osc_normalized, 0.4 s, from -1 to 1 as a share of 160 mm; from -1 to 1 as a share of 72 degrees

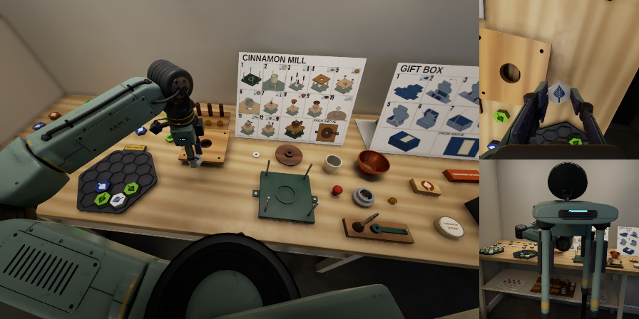R 612 63 92, 0 0 -100, -100 8 0, 39. Base. Head -10 52. Camera 230 -13 541, 61 -11 -79, -17 -98 0

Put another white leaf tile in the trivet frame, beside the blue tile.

[-0.055, 0.585, -0.001, 0.000, -0.002, 0.093, 0.49, 0.000, 0.000, 0.000, 0.000, 0.000]
